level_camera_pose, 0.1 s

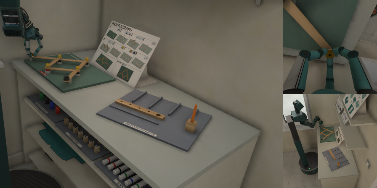R -580 555 1556, 0 100 0, -91 0 -42, 18, tips 0 -16 150, 15 9 151, -16 9 151. Base. Camera 1393, 5 43 90, 99 -12 0
R355639639500600500409500458018t500500500i500500500m500500500 B500500500

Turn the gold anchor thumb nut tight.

R355639639500600500409500458022t500527482i464479468m537479470
